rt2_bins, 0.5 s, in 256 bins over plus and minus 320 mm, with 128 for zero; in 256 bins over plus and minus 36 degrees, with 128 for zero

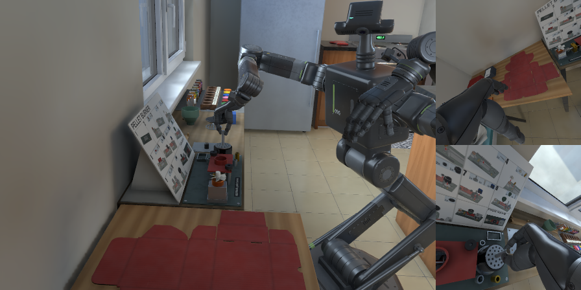R 488 -202 136, 0 1 -100, 64 -77 -1, 0, tips 15 36 124, 16 58 125, 6 45 63, -10 43 56, -22 42 51. L 328 429 333, 0 0 -100, -100 0 0, 96, tips 15 12 123, 21 -106 124, 4 -106 125, -13 -107 122, -28 -104 102. Base. Camera 922 1155 630, -27 -89 -36, -96 28 2

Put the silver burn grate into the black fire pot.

0 128 128 123 128 128 128 254 128 128 128 128 128 128 128 128 128 128 128 128 128 128 128 128 128 128 128 128 128 0 128 128 128 128 128 128 128 128 128 128 128 128 128 128 128 128 128 128
